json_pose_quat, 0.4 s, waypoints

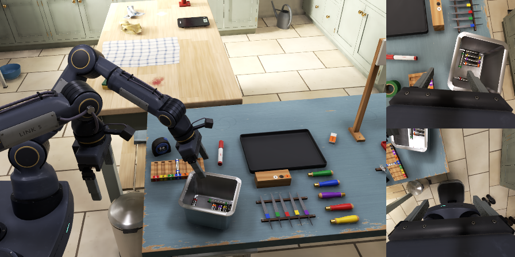R 377 -16 324, 0 0 -100, 0 -100 0, 110. L 613 228 131, 40 -6 -91, -9 -100 2, 82. Camera 652 -604 928, -6 79 -61, 100 5 -4
{"right": {"position": [0.377, -0.016, 0.324], "rotation": [0.001, 1.000, 0.000, -0.001], "gripper": 0.110}, "left": {"position": [0.613, 0.228, 0.131], "rotation": [0.021, 0.977, -0.042, 0.208], "gripper": 0.082}}

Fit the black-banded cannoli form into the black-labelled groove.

{"right": {"position": [0.377, -0.017, 0.324], "rotation": [0.000, 1.000, 0.000, 0.000]}, "left": {"position": [0.679, 0.134, 0.121], "rotation": [0.037, 0.933, -0.108, 0.340]}}
